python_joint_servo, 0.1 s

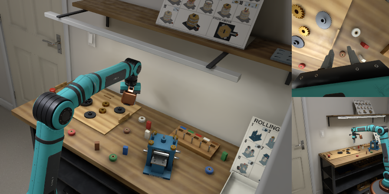R joints -10 10 87 0 82 147, 751 122 142, 0 0 -100, 68 -73 0, 42. Base. Camera -253 -735 1014, 68 51 -53, 64 -77 9
arm.servo_j([-0.176, 0.177, 1.527, -0.004, 1.437, 2.564])
arm.gripper.move(0.042)
base.move(0.000, 0.000, 0.000)

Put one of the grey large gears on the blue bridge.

arm.servo_j([-0.265, 0.251, 1.497, 0.001, 1.386, 2.609])
